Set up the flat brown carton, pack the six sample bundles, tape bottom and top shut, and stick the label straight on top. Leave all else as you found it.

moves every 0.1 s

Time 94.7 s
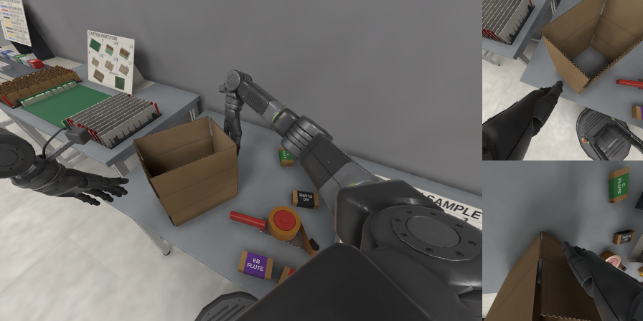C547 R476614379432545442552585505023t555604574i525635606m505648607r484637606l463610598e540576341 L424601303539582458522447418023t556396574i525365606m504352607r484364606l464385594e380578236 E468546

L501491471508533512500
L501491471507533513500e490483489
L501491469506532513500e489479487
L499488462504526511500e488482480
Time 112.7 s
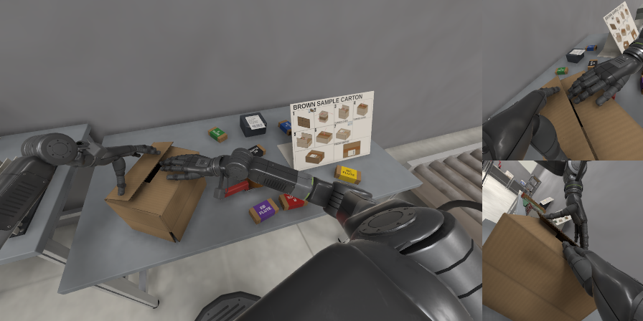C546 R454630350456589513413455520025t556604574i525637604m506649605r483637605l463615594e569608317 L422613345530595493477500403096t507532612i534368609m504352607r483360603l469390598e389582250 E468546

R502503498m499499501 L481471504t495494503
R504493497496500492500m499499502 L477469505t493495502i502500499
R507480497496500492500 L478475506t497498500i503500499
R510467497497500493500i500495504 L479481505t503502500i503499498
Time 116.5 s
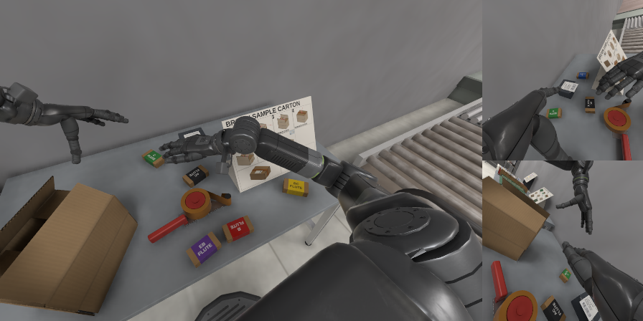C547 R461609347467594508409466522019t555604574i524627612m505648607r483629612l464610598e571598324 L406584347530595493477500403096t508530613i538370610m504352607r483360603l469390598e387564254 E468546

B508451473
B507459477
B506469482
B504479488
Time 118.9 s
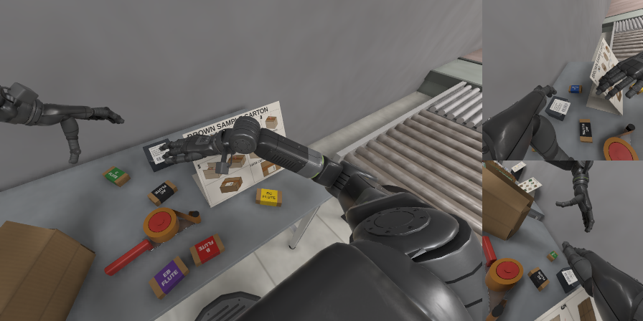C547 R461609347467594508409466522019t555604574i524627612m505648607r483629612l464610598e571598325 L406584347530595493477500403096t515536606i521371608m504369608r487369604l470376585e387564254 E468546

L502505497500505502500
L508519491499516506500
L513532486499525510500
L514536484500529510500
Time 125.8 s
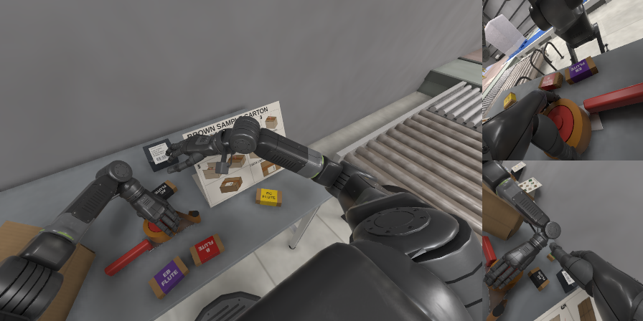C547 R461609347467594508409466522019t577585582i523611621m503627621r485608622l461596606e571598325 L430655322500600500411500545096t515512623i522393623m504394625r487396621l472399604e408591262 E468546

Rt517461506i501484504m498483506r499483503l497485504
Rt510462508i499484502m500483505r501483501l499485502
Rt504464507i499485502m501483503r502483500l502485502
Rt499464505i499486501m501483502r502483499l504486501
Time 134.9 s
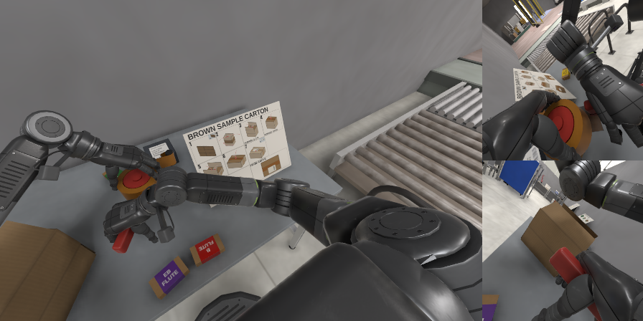C547 R424626299470595493410470468053t534481620i521549623m504550622r489550618l470550604e533609321 L427608332500600500404500471096t515513623i521395624m504395625r487397623l472399604e391577254 E468546

Rt496533506l496498501
Rt495536504
Rt497539498l496499501
Rt500540491
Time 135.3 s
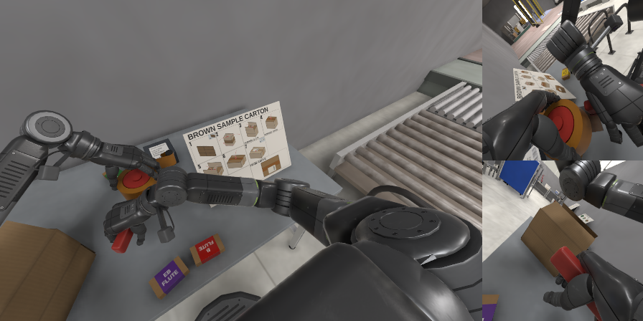C547 R424627299470595493410470468013t529521626i521549623m504550622r489550618l468552606e533609321 L427608332500600500404500471096t515513623i521395624m504395625r487397623l472399604e391577254 E468546

Rt502538486
Rt501535481
Rt500532477
Rt500529475
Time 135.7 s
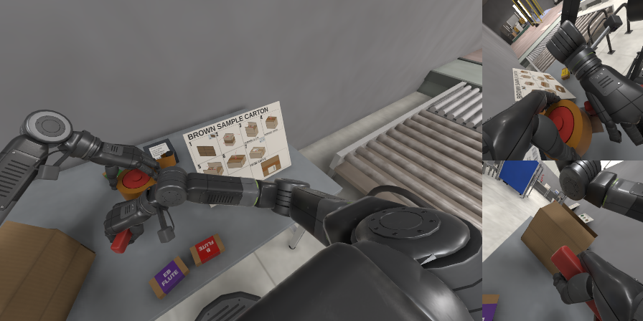C547 R424627299471595493410470468000t532554613i521552624m504550622r489550618l468553607e533609321 L427608332499600500404499471096t514513623i521396624m504395625r488397623l472399604e391577254 E468546

Rt499526473
Rt499522478
Rt495513495i500492496m501492494r501491494l502491495
Rt488511498i500489495m501487491r501487491l502490495 Lt501462504i498519504r501508501
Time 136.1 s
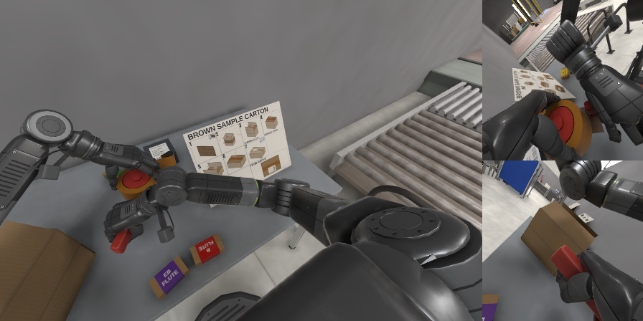C547 R424627299471595493410470468000t533562605i521553624m505548621r489549617l469551606e533609321 L426608332499600500404499471096t514513623i521396624m504395625r488397623l472399604e391577254 E468546

Ri499487494m500487490r501487491l502490494
Ri499488494m500488489r501488490l501490494
Rt490513494m500489489r501489489l501491493
Rm500491489r502490489l501491493
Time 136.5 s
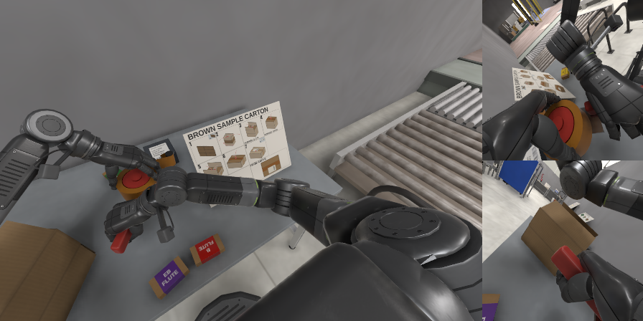C547 R424627299471596493410471469000t530560609i520549622m505532607r490531604l475544600e533609321 L426608332499600500404499471096t514513623i521395624m504395625r488397623l472399604e391577254 E468546

Ri500490494m500494491r502491488l500491493
Rm500497493r501494490l500491492
Ri501490494m500499494r501497492l499491492
Ri501490494m500500495r500499495l498492491
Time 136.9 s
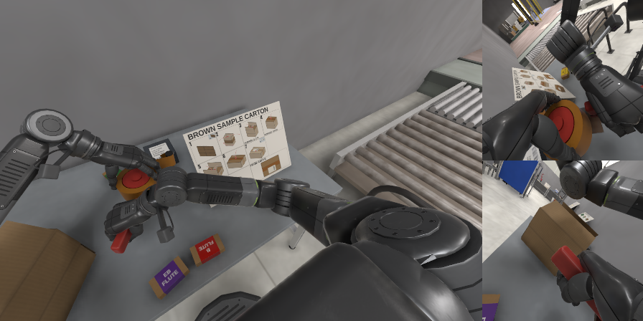C547 R424627299472596493410471469000t529560609i519548620m505526596r492522590l478534590e533609321 L426608332498600500404498471096t514513623i521396624m504395625r488397623l472399604e391577254 E468546

Rm500500495r500500495l497492490
Ri497490493m500500495r500501495l498493490
Rm500500495r500501496l498495492
Ri496492494m500501495r500501496l498498494 L501500499t501471505i498514503m500509501r500506501
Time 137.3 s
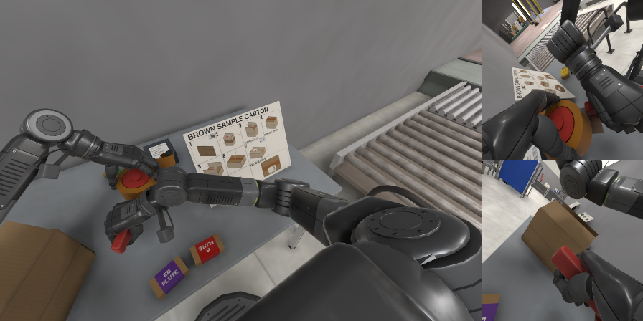C547 R424627299472596493409471469000t534557610i522544618m505526590r492523584l477526577e533609320 L426607332498600500404498471096t515513623i521396624m504396625r488397623l472399604e391577254 E468546

Ri498492493m500501495r500501495l498500495 L502500499t500490502i499504501m500503500r500502500
Rm500501495r500501495l498501496 L502500499t499500500i500499500m500499500r500499500
Ri498491493m500501495r500501495l498501496 Lt500501500i500498500m500498500r500498500l500498499
Ri499490492m500501495r500501495l498500495 Lt500501500i500497499m500497499r500497499l500497498
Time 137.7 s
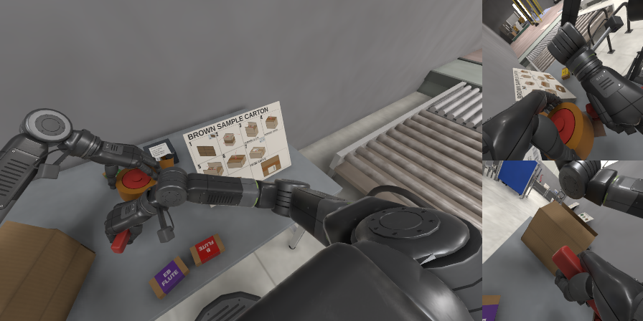C547 R424627298471595491410470469000t531560609i520544616m505527583r492524578l477527575e533609320 L427607332499600500404499471096t514516622i521395624m503395625r487396622l472398604e391577254 E468546

Rm500502496r500501495l498499493 Lt500501500i500497499m500497499r500497499l500497498
Rm500502496r500501495 Lt500502499i500493497m500494497r500494497l500494496
Ri499489492m500502496r500501494 Lt501507496i500486493m501489494r500491495l499487490
Rm500502496r500500494 Lt501511492i500491494m501489492r500483489l498483487
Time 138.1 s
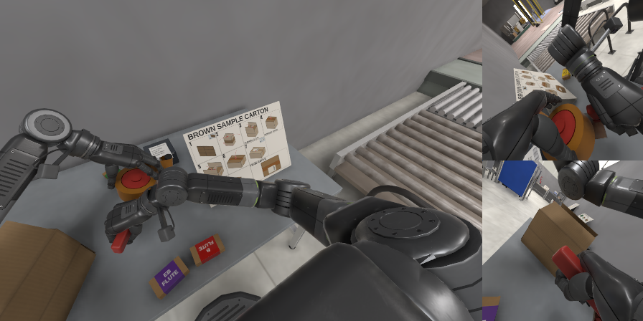C547 R424627298471595490410469469000t531560609i520544615m505530578r492526576l476527574e534609320 L427607332500600501404500471096t514522619i521391623m504388622r487390620l472393601e391577254 E468546

Ri499489492m500502495l500499494 Lt505512490i500487491m500487491r500488492l499487489
Rm501502495 Lt500508492i500490493m500493495r500491494l499493493
Rm501501494 Lt499505494i500493495l500497497
Rm502501493 Lt497503495i500498498l500499499
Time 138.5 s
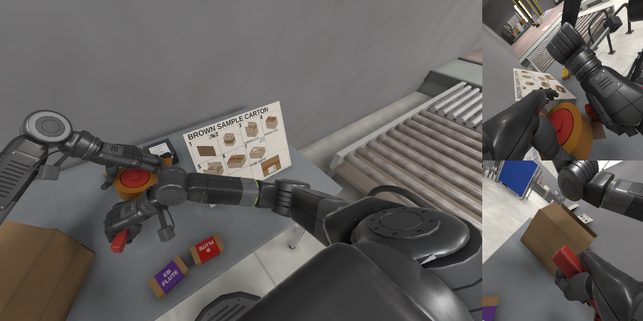C547 R424627298470595491410469469000t531560609i520544615m505531577r491526575l476528574e533609320 L427608332500600500404500471096t516534608i521377614m504377614r487377611l471382592e391577254 E468546

Rm501500492 Lt497502496
Lt499497503
Lt499496505
Lt500495505
hold
L501496499
L501479499t500499500
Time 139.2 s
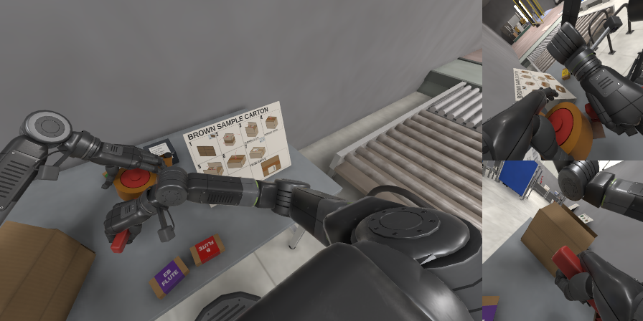C547 R424627298470595491410469469000t531560609i520544615m506531577r491526575l476527574e533609320 L427608332500600500404500470096t514532610i521378613m504377614r487377611l471381590e391577254 E468546

L501461499t500500499
L501452500t500500501
L501455499t501499502
L501471499
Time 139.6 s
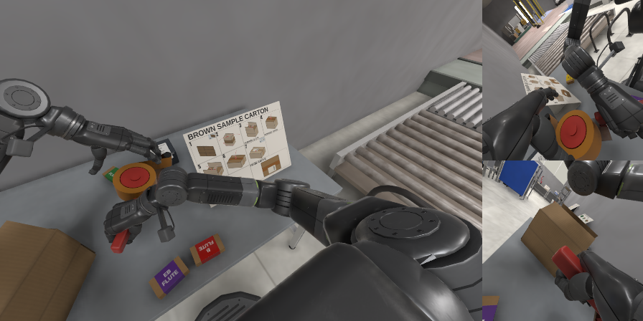C547 R424627298470595492410469468000t531560609i520544615m506531577r491526575l476528574e533609320 L427590332500600501404500471096t514531611i521378613m504377614r487377611l471381590e391569257 E468546

L501489499t501499501
Lt500499501
Lt500499501
R504496497501501501500
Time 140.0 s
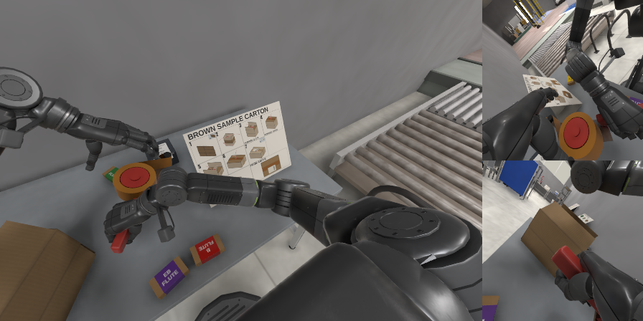C547 R424627298471595492410469468000t531560609i520544615m506531577r491526575l476528574e533609320 L427588332500600500404500471096t515529613i521378613m504377614r487377611l471381590e391568257 E468546

R518485488497504506500
R533473480492507512500
R539464484488511519500
R536457494485513523500
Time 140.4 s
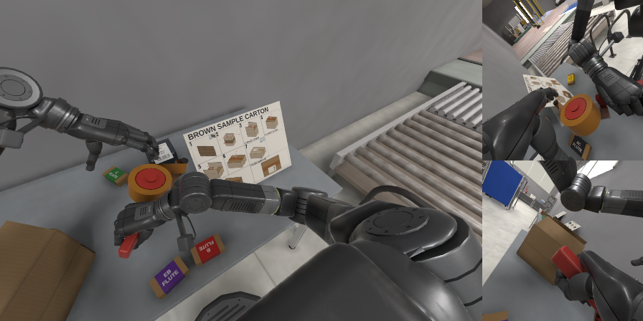C547 R434617292454587484414451483000t531560609i520544615m506531577r491526575l476528574e549615315 L427588331500600500404500471096t515529613i521378613m504377614r487377611l471381590e391568257 E468546

R530454507483514524500
R525453516483514523500
R520454522484513521500
R516454526486512520500
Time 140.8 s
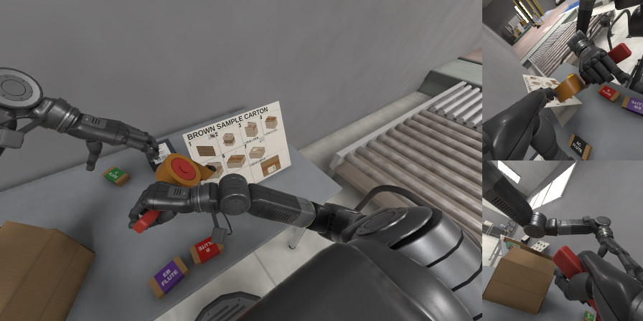C547 R443599297427564476432427511000t531560609i520544615m506531577r491526575l476528573e566618305 L426588332500600500404500471096t515529613i521378613m504377614r487377611l471381590e390568258 E468546

R513454528487512520500
R512455529487511519500
R511455530487511518500e487515478
R510456531488511518500e475519475
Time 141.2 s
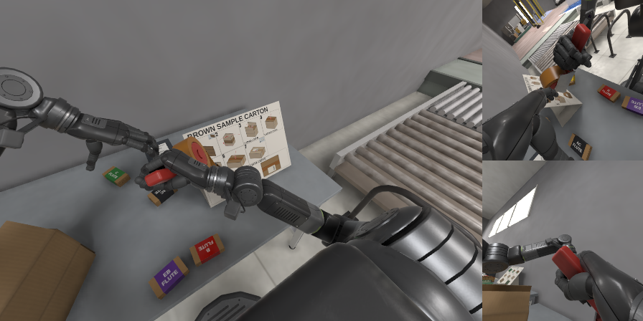C547 R448577311407531480463417542000t531560609i520544615m506531577r491526575l476527573e567623297 L426588332500600500404500471096t515529613i521378613m504377614r487377611l471381590e390568258 E468546

R509456530488511517500e464520472
R508456530487511517500e454519472
R509455529487511517500e448514476
R510455528488511516500e444508481
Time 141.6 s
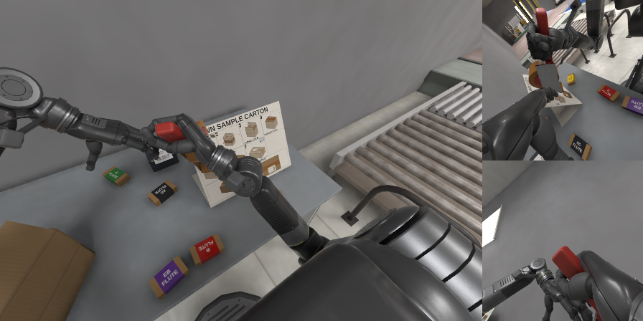C547 R452558325400503492493422562000t531560609i520544615m506531576r491526575l476527573e550630285 L426588332500600500404500471096t515529613i521378613m504377614r487377611l471381590e391568258 E468546

R512452527492508512500e453499503
R513453523496504506500e471490527
R509469514e488491526
R504488504501501500500e497496512
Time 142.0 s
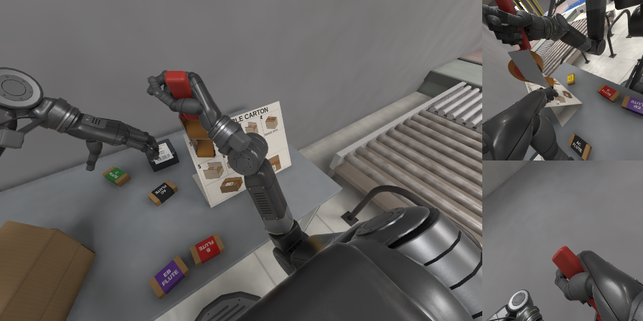C547 R457540335400490499507428569000t531560609i520544615m506531576r491526575l476527573e536628290 L426588332500600500404500471096t515529613i521378613m504377614r487377611l471381590e391568258 E468546

hold
R500498497
hold
hold
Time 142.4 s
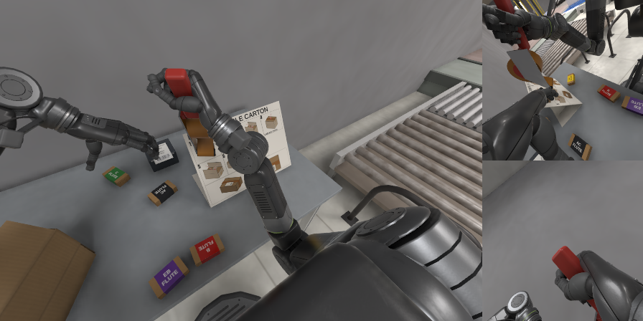C546 R457540335401490500507428569000t531560609i520544615m506531576r491526575l476527573e536628291 L426588332500600500404500471096t515529613i521378613m504377614r487377611l471381590e391568258 E468546

hold
R500499499502500498500
hold
hold
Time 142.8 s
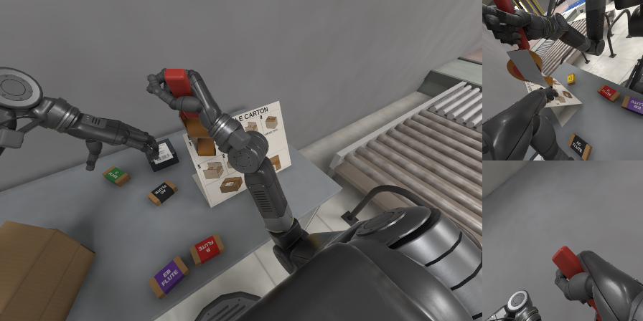C547 R457540335400491500507427568000t531560609i520544615m506531576r491526575l476527573e536628291 L426588332500600500404500471096t515529613i521378613m504377614r487377611l471381590e391568258 E468546

R500498498
hold
B500502500
B499507500
B497515500
B495524500
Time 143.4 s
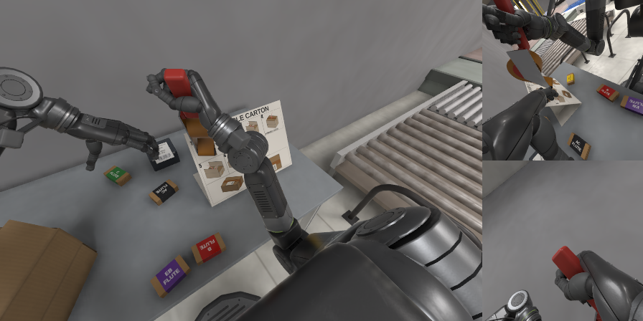C547 R457540335400491500507427568000t531560609i520544615m506531576r491526575l476527573e535628290 L426588331500600500404500471096t515529613i521378613m504377614r487377611l471381590e390568256 E468546

B493532501
B491540501
B490546501
B490552501
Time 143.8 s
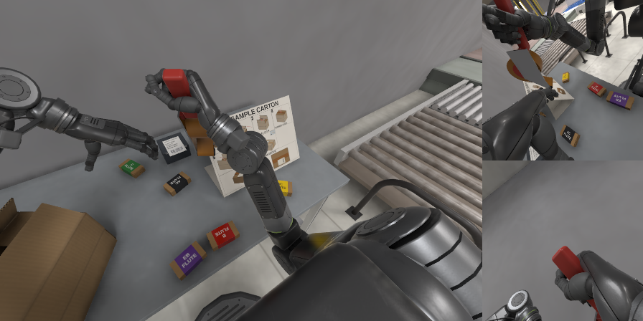C547 R457540335400491500507427568000t531560609i520544615m506531576r491526575l476527573e535628290 L426588331500600500404500471096t515529613i521378613m504377614r487377611l471381590e390568257 E468546

B489556501
B487561501
B487564501
B487567501
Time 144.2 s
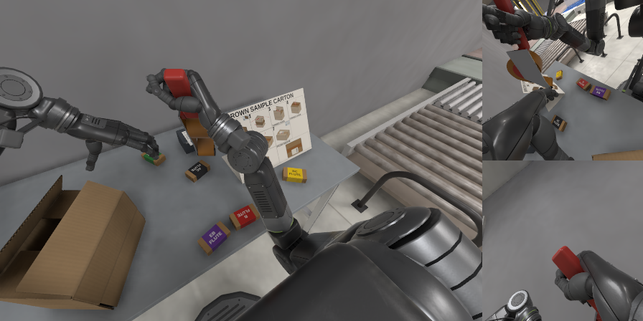C547 R457540335400491500507427568000t531560609i520544615m506531576r491526575l476527573e536628290 L426588331500600500404500471096t515529613i521378613m504377614r487377611l471381590e390568257 E468546

B486568501
B486568501
B486567501
B486565501
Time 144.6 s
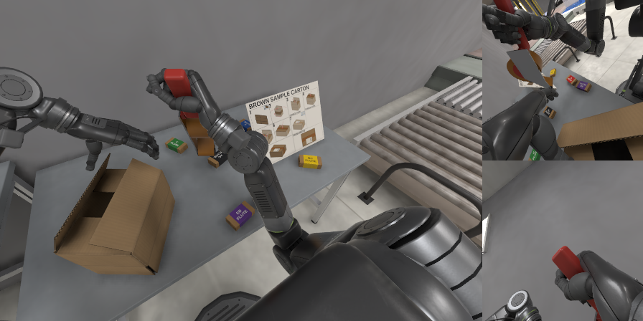C547 R457540335400491500507427568000t531560609i520544615m506531576r491526575l476527573e536628291 L426588332500600500404500471096t515529613i521378613m504377614r487377611l471381590e391568258 E468546

B487562501
B488560501
B489554501
B490548501
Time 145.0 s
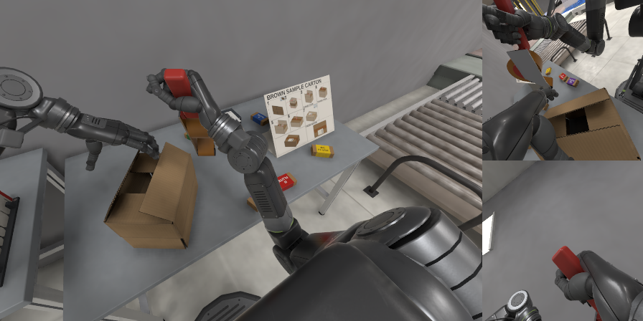C546 R457540335400491500507427568000t531560609i520544615m506531576r491526575l476527573e537628292 L427588332500600500404500471096t515529613i521378613m504377614r487377611l471381590e391568258 E468546

B491541501
B493535500
B495528500
B496519500
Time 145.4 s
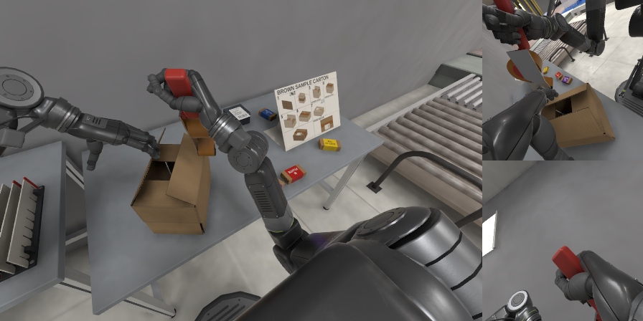C546 R457540336400491500507427568000t531560609i520544615m506531576r491526575l476527573e537628292 L427588332500600500404500471096t515529613i521378613m504377614r487377611l471381590e391568259 E468546

B497511501
hold
hold
hold
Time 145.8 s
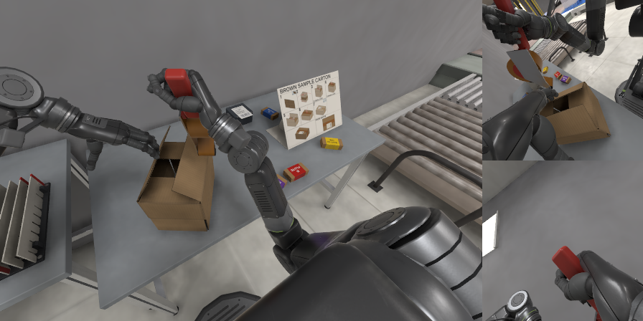C546 R457540336400491500507427568000t531560609i520544615m506531576r491526575l476527573e537628291 L427588332500600500404500471096t515529613i521378613m504377614r487377611l471381590e391568258 E468546

hold
hold
hold
Lt511493504i500498499m500499500
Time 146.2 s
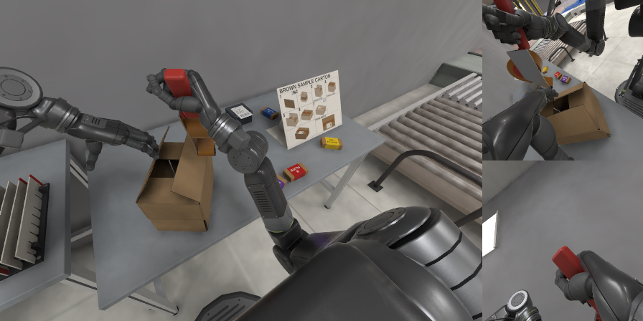C547 R457540335400491500507427568000t531560609i520544615m506531576r491526575l476527573e536628291 L426588332500600500404500471096t515529613i521378613m504377614r487377611l471381590e391568258 E468546

Lt541469506i502491494m500493500r500497499
Lt562437495i504487491m500485497r498490496l497499499
Lt555411475i505486490m500478492r497486493l493500499
Lt516403459i504489490m500480490r496483488l490497496
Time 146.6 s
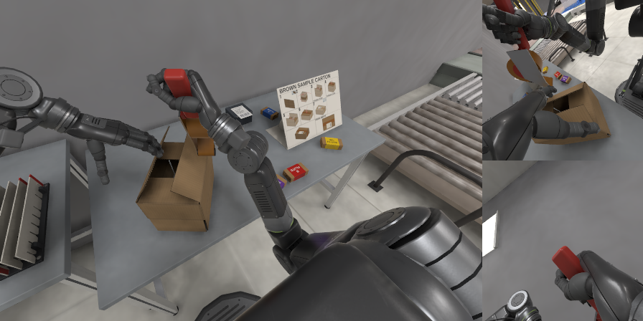C547 R457540335400491500507427568000t531560609i520544615m506531576r491526575l476527573e536628291 L426588332500600500404500471095t578473611i525365605m504361612r486367607l469381591e391568257 E468546

Lt483425463i502492492r497488491l492497496
hold
Lt481484494m501497498r499498498
R500498500 Lt491495499i500499499m501497498l499498497
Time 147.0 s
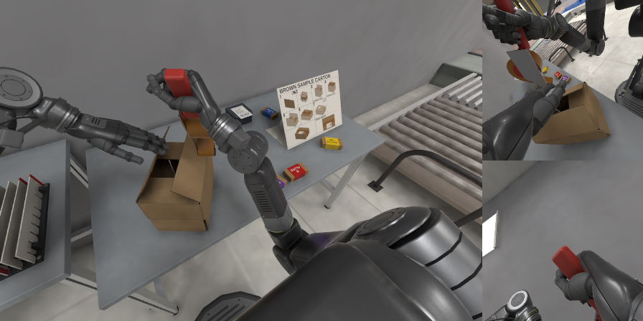C547 R457540335400491500507427568000t531560609i520544615m506531576r491526575l476527573e536628291 L426588332500600500404500471032t562400575i527357597m504349604r483355598l461379588e391568258 E468546

R490492515e500491523 L495499493499494501500t493497500l499498497
R478483534e498479546 L488500486498486503500t496498500
R472475543e490470554 L484502483497481504500m500500499
R472470545e483467550 L484502483497480504500t499499499m500499498
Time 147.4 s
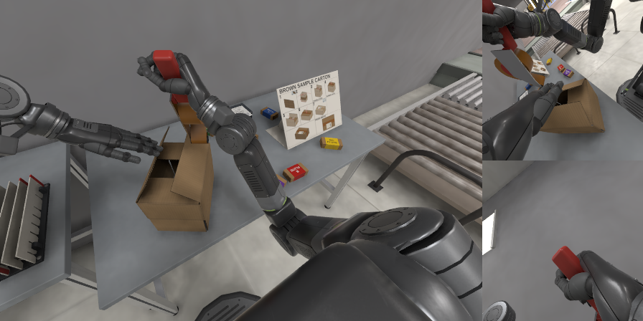C547 R449535347400491500507427568000t531560609i520544615m506531576r491526575l476527573e533621306 L422588327497600497411496455030t556397575i527357597m505346602r482355597l461380589e386569251 E468546

R473470543501500499500e481465543 L485501483497479504500m500500499
R473472543501500499500e485463540 L485500483497478504500
R473486543e494465535 L484500481497476505500m500501501
R473506543501500499500e506470530 L483501480496475505500
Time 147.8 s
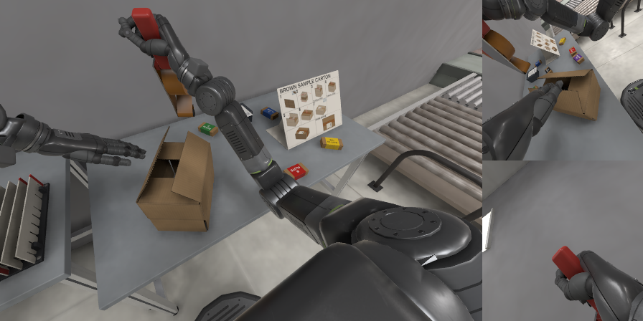C547 R437525366400491499506427568000t531560609i520544615m506531576r491526575l476527573e528606322 L415589320492599491431488429029t555396574i527357597m505346601r482355597l461380589e380569241 E468546

R478528537e517479521 L485501482497480504500
R486543527 L488501486498488502500
R494536515 L493500491499495501500
R500515505
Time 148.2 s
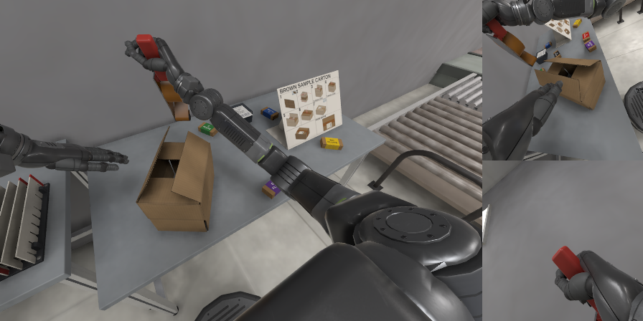C547 R430540378400491499506427568000t531560609i520544615m506531576r491526575l476527573e536599329 L410590314491599486447483417029t555396574i527357597m505347602r482355597l461380589e377568234 E468546

hold
hold
hold
hold
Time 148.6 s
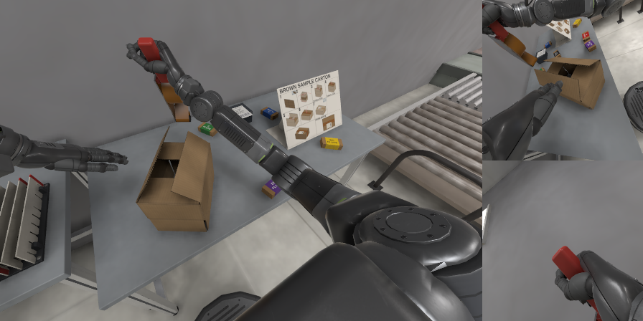C547 R430540378400491499506427568000t531560609i520544615m506531576r491526575l476527573e536599329 L410590314491599486447483417029t555396574i527357597m505347602r482355597l461380588e377568235 E468546

hold
R501497498
hold
hold
hold
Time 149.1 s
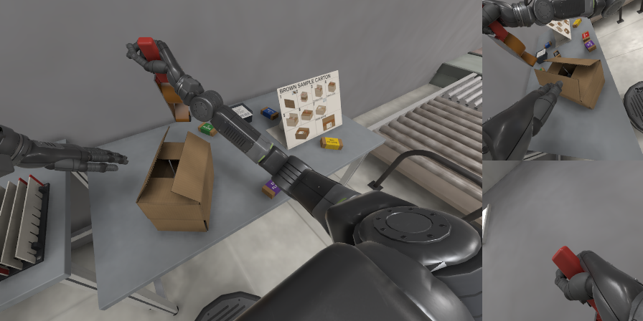C547 R430540378400491499506427568000t531560609i520544615m506531576r491526575l476527573e536599329 L410590314491599486447483417029t555396574i527357597m505347602r482355597l461379588e377568235 E468546

R501500513494500500500 L512505504505504495500
R501502529487500500500 L524512509510508491500
R502504537484500500500 L530516512512510489500
R502505537484500499500 L530515513512510488500
